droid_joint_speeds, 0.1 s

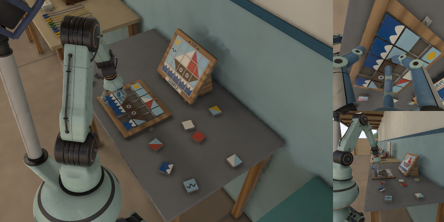R joints -32 19 121 -20 30 68, 362 208 68, 12 -4 -99, 93 -33 13, 50, tips 0 -64 146, 15 9 147, -15 9 147. Torso joints 270. Base. Camera -298 -577 1074, 54 40 -74, 60 -80 1

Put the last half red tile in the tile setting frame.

[0.43, -0.28, 0.38, 0.28, -0.20, -0.76, 0.65, 0.000, 0.000, 0.000, 0.000, 0.000, 0.000, 0.000, 0.000, 0.000, 0.000, 0.000, 0.000, 0.00]
